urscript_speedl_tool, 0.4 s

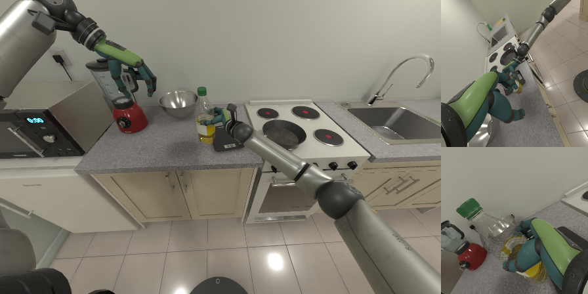R -64 361 589, -91 28 32, 31 -10 95, 66, tips 13 3 124, 20 84 126, 4 84 125, -12 82 122, -27 83 109. L -254 187 449, 0 100 0, -98 0 -19, 50, tips 15 -14 125, 23 -79 126, 6 -79 125, -10 -40 66, -22 -39 59. Camera 547, 0 68 73, 100 0 0

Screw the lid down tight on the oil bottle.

speedl(in_tool([-0.044, 0.169, -0.081, 0.04, 0.00, 0.01]), a=5) # right
rq_move(118) # right
set_thumb([0.000, 0.000, 0.000]) # right
set_index([0.000, 0.000, 0.000]) # right
set_middle([0.000, 0.000, 0.000]) # right
set_ring([0.000, 0.000, 0.000]) # right
set_little([0.000, 0.000, 0.000]) # right
speedl(in_tool([0.001, 0.001, 0.000, -0.01, 0.00, 0.00]), a=5) # left
rq_move(122) # left
set_thumb([0.000, 0.000, 0.000]) # left
set_index([0.000, 0.000, 0.000]) # left
set_middle([0.000, 0.000, 0.000]) # left
set_ring([0.000, 0.000, 0.000]) # left
set_little([0.000, 0.000, 0.000]) # left
